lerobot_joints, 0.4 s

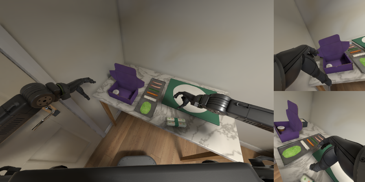R joints 5 88 -29 133 44 -32 74, 419 -252 193, 7 42 -90, 100 -3 6, 59, tips 13 3 105, 20 75 106, 5 76 105, -9 34 55, -18 33 50. L joints -3 69 2 133 62 -46 40, 457 238 278, 21 -42 -88, -95 14 -29, 81, tips 13 10 103, 18 -89 104, 3 -90 105, -11 -90 102, -24 -88 86. Torso joints 841. Base. Head -2 50. Camera 128 -1 657, 64 -2 -77, -3 -100 0
{"right_j1.pos": 4.7, "right_j2.pos": 88.2, "right_j3.pos": -28.6, "right_j4.pos": 133.2, "right_j5.pos": 43.5, "right_j6.pos": -32.4, "right_j7.pos": 74.2, "right_grip.pos": 73, "right_thumb_x.pos": 12.7, "right_thumb_y.pos": 3.4, "right_thumb_z.pos": 104.5, "right_index_x.pos": 20.3, "right_index_y.pos": 74.7, "right_index_z.pos": 105.7, "right_middle_x.pos": 4.8, "right_middle_y.pos": 75.7, "right_middle_z.pos": 105.1, "right_ring_x.pos": -8.6, "right_ring_y.pos": 34.0, "right_ring_z.pos": 55.3, "right_little_x.pos": -17.6, "right_little_y.pos": 33.1, "right_little_z.pos": 50.0, "left_j1.pos": -3.1, "left_j2.pos": 69.4, "left_j3.pos": 2.4, "left_j4.pos": 132.8, "left_j5.pos": 61.9, "left_j6.pos": -46.3, "left_j7.pos": 40.1, "left_grip.pos": 100, "left_thumb_x.pos": 12.7, "left_thumb_y.pos": 10.4, "left_thumb_z.pos": 103.3, "left_index_x.pos": 17.7, "left_index_y.pos": -89.1, "left_index_z.pos": 104.2, "left_middle_x.pos": 3.3, "left_middle_y.pos": -89.5, "left_middle_z.pos": 105.2, "left_ring_x.pos": -10.5, "left_ring_y.pos": -90.1, "left_ring_z.pos": 102.1, "left_little_x.pos": -23.6, "left_little_y.pos": -87.9, "left_little_z.pos": 85.7, "t1.pos": 841.2, "forward.pos": 0.0, "left.pos": 0.0, "turn_left.pos": 0.0, "pan.pos": -1.7, "tilt.pos": 50.3}

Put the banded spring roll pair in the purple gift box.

{"right_j1.pos": 4.8, "right_j2.pos": 88.2, "right_j3.pos": -28.6, "right_j4.pos": 133.0, "right_j5.pos": 43.7, "right_j6.pos": -32.4, "right_j7.pos": 74.0, "right_grip.pos": 73, "right_thumb_x.pos": 12.7, "right_thumb_y.pos": 2.9, "right_thumb_z.pos": 104.5, "right_index_x.pos": 20.2, "right_index_y.pos": 74.7, "right_index_z.pos": 105.6, "right_middle_x.pos": 4.8, "right_middle_y.pos": 76.5, "right_middle_z.pos": 105.1, "right_ring_x.pos": -8.7, "right_ring_y.pos": 33.7, "right_ring_z.pos": 55.2, "right_little_x.pos": -18.2, "right_little_y.pos": 33.1, "right_little_z.pos": 49.4, "left_j1.pos": -2.6, "left_j2.pos": 69.4, "left_j3.pos": 2.0, "left_j4.pos": 132.8, "left_j5.pos": 61.7, "left_j6.pos": -46.4, "left_j7.pos": 40.2, "left_grip.pos": 100, "left_thumb_x.pos": 12.6, "left_thumb_y.pos": 10.3, "left_thumb_z.pos": 103.3, "left_index_x.pos": 17.8, "left_index_y.pos": -89.0, "left_index_z.pos": 104.3, "left_middle_x.pos": 3.3, "left_middle_y.pos": -89.5, "left_middle_z.pos": 105.3, "left_ring_x.pos": -10.6, "left_ring_y.pos": -90.1, "left_ring_z.pos": 102.1, "left_little_x.pos": -23.6, "left_little_y.pos": -87.9, "left_little_z.pos": 85.8, "t1.pos": 841.2, "forward.pos": -3.4, "left.pos": 38.0, "turn_left.pos": -8.5, "pan.pos": -1.6, "tilt.pos": 50.3}
